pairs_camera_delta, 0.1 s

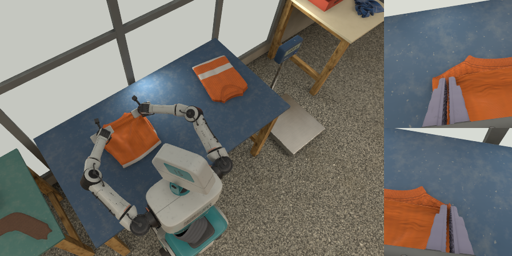R -359 -111 1936, -37 0 93, 79 -53 32, 6. L -571 39 1843, -37 0 93, 79 -52 32, 5. Base. Camera 1684, 3 -49 -87

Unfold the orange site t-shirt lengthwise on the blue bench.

R: position x=+4 y=-1 z=-11 rotation rx=+0.0 ry=+0.1 rz=+0.0 grip=+1 | L: position x=+4 y=-2 z=-9 rotation rx=+0.0 ry=+0.0 rz=+0.0 grip=-4 | base forward=+0 left=+0 turn_left=+0.0
